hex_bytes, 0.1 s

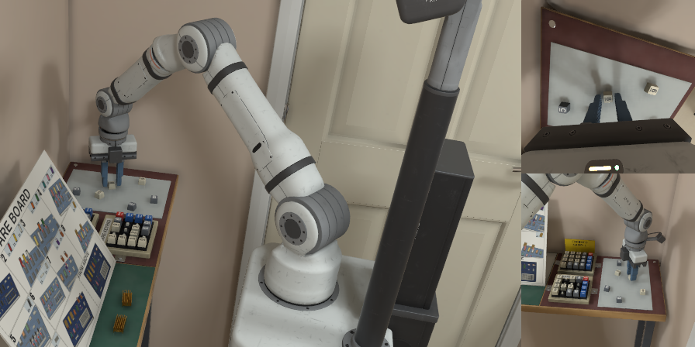R -254 955 1505, 0 100 0, 94 0 34, 24. Base. Camera 977, 7 51 86, 99 -13 0

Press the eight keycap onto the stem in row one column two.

7FF7FF819800800800C86800800800
